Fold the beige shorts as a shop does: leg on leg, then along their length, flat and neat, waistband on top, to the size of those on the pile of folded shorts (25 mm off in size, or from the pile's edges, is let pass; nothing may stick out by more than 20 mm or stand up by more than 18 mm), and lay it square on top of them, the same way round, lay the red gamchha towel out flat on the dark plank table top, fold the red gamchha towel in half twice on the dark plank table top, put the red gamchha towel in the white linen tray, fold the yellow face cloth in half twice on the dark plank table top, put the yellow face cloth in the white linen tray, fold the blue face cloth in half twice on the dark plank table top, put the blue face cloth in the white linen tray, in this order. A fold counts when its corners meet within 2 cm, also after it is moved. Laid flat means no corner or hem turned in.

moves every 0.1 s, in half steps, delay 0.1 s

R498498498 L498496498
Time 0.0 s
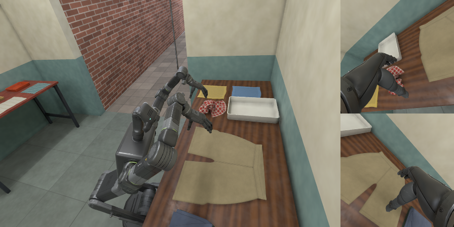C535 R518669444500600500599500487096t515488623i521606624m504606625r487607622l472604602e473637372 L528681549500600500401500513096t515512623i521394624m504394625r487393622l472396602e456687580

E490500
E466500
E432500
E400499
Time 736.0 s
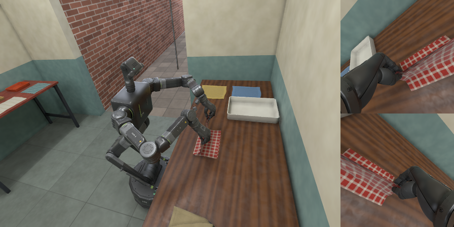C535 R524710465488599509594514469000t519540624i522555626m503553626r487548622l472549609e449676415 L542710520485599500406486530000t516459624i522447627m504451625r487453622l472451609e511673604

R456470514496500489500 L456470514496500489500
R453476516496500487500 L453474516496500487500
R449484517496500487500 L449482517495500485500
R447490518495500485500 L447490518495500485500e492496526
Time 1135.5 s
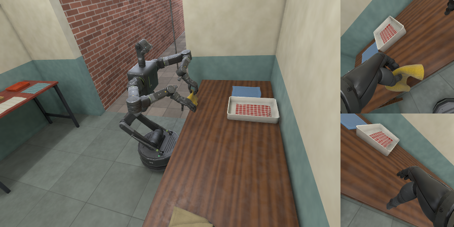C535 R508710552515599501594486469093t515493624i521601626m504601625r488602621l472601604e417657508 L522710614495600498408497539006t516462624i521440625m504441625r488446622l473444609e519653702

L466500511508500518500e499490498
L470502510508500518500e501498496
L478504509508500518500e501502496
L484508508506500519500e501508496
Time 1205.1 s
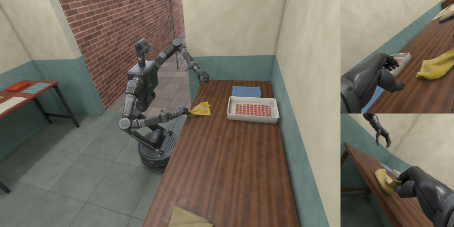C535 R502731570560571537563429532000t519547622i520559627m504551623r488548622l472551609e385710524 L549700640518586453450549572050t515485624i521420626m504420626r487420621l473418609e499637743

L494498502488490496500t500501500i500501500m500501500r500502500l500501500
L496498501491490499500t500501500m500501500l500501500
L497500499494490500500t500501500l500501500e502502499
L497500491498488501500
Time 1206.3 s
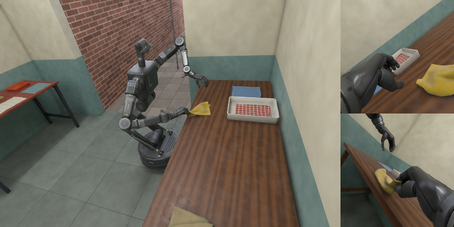C535 R502731569560571537563429532000t519547622i520559627m504551623r488548622l472551609e385709523 L547704622533588465429548552043t515482624i521424625m504424625r487423621l473421609e508626714

L495518428515486501500m500501500r500501500l500501500e522526415
L499518439513494502500t500499500i500501500e519532437
L503516446514502504500t500499500i500501500e515532449
L508518449515510506500t500495500i500503500m500501500e512530460
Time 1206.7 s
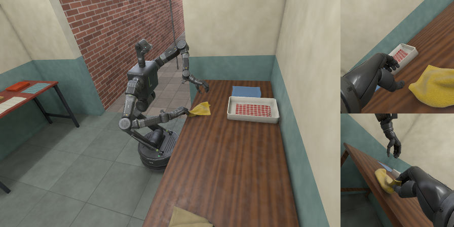C535 R502731569560571537563429532000t519547622i520559627m504551623r488548622l472551609e385709523 L547708607535591478424541550043t515482624i521424625m504425625r487424622l473422609e513630696

L510516448514514510500t500499500i500501500e509526463
L513516449515520512500e506520466
L515516451516522516500r500501500l500501500e504518467
L516518453516526516500e501516460
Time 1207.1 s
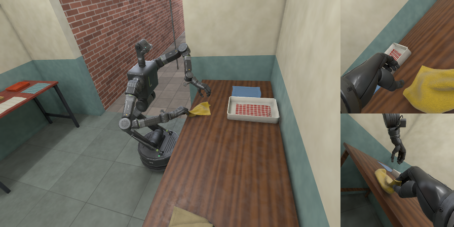C535 R502731569560571537563429532000t519547622i520559627m504551623r488548622l472551609e385709523 L548712597527595485426530561039t515480624i521426625m504425625r487424622l473422609e515635688

L515520455516526518500e501520458
L515520457514526516500e503530459
L513522458513526519500t500499500l500501500e506542460
L512522460511524515500i500501500m500501500e508558466
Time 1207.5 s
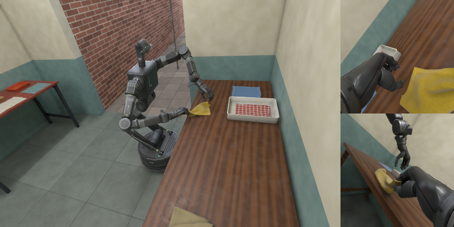C535 R502731569560571537563429532000t519547622i520559627m504551623r488548622l472551609e385710523 L551717588514599493435514575040t515481624i521426625m504425625r487425622l473423609e515639680

L510528465511522513500e508570468
L506532473508520512500
L503536476505516509500
L498540482504508505500
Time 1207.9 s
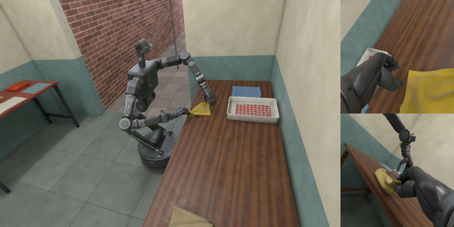C535 R502731569560571537563429532000t519547622i520559627m504551623r488548622l472551609e385709523 L553722580503600499447502584038t515480624i521426625m504426625r487425622l473423609e516651674

L496546487
L496544493
L497538497
L500522500
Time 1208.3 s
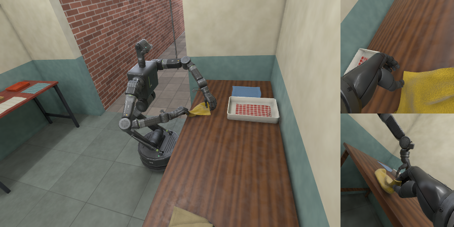C535 R502731569560571537563429532000t519547622i520559627m504551623r488548622l472551609e385709523 L552731577500600501450499586038t515480624i521427625m504426625r487425622l473423609e516659669

hold
hold
hold
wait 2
L496500501501502502500
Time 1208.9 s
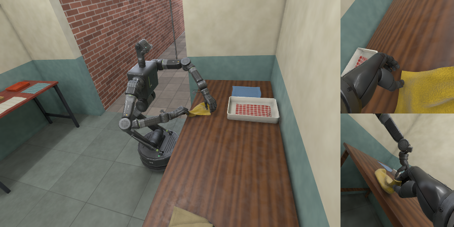C535 R502731569560571537563429532000t519547622i520559627m504551623r488548622l472551609e385709523 L552734577500600501450499586038t515480624i521427625m504426625r487425622l473423609e516661668

L496504501
L496508501503500501500
L498508501503500501500
L496510501503500503500
